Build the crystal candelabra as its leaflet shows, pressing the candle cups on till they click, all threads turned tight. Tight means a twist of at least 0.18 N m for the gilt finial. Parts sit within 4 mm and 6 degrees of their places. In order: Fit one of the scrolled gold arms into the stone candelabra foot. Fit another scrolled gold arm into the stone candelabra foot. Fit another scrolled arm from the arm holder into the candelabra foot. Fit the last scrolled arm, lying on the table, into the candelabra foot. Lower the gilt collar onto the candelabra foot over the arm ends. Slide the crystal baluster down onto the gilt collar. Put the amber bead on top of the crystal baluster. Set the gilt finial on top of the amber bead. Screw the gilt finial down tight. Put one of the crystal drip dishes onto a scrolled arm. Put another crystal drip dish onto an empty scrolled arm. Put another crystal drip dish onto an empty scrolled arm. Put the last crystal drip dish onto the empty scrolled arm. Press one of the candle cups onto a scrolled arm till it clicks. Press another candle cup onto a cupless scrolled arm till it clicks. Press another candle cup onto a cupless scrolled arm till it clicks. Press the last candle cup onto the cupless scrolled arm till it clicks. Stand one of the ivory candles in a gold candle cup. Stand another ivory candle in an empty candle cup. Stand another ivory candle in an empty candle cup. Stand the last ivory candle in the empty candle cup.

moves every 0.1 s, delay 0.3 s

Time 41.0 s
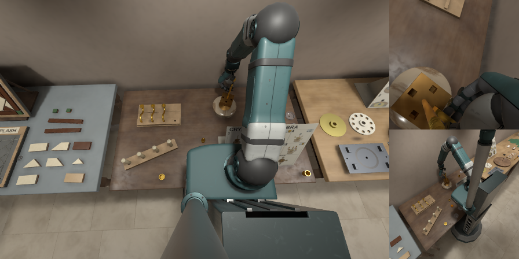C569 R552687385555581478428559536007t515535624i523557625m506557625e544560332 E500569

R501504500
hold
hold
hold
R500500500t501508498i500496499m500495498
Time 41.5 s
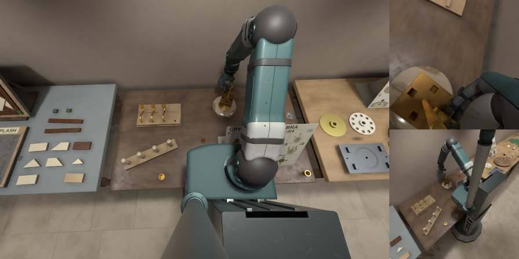C569 R552689385555581478427559535007t515535624i523557625m506557625e544561334 E500569

Rt499500500i500499500m500499500
Rt500498500i500502500m500502500
Rt500496500i500504500m500504500
Rt500490500i500511500m500512499
Rt501490500i500512500m500513499
Rt501494500i500510500m500508500
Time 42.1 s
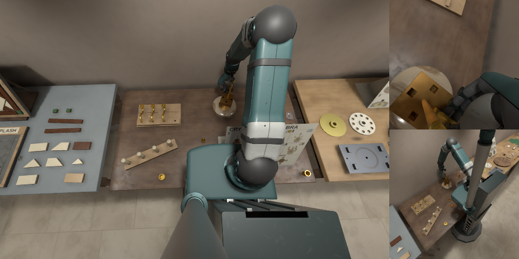C569 R552690385555581478427559535011t514533624i523559625m507559626e544562334 E500569

Ri501509501
Ri501509501
Ri501509502
Ri501510502m500499500
Ri501510503
R499497500i501511503
R497489501500499500500i502512503
R493485501500498500500
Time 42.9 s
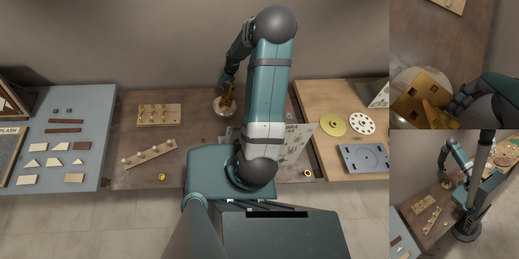C569 R552689385555581478427559535028t515524624i523566624m507570625e544561334 E500569

R488486499500497500500i500501500
R481492497500496500500i499494499
R472501495500494500500i499493499
R463507492500493500500i500494499
R454510488499493500500i500497499
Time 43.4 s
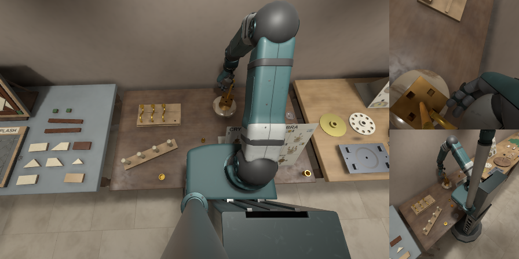C569 R549684385555581480426559533034t515524624i525577627m507569625e542558331 E500569

R449509485499495500500
R447507484
R447505483499500500500
R448504481499501500500
R449504480499502500500
